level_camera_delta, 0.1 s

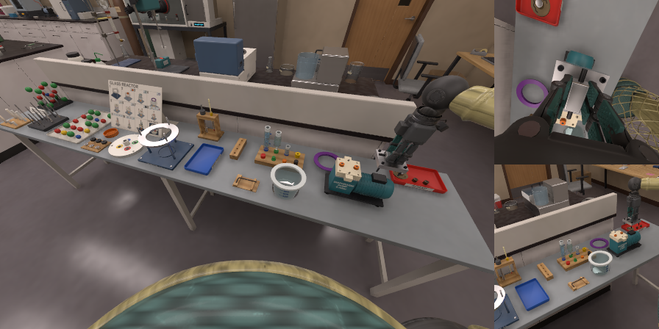R 530 452 473, 1 100 0, -33 0 -94, 28. Base. Head 0 46. Camera 694, -1 72 70, 100 2 0

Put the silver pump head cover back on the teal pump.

R446498518500500501487 B500500500
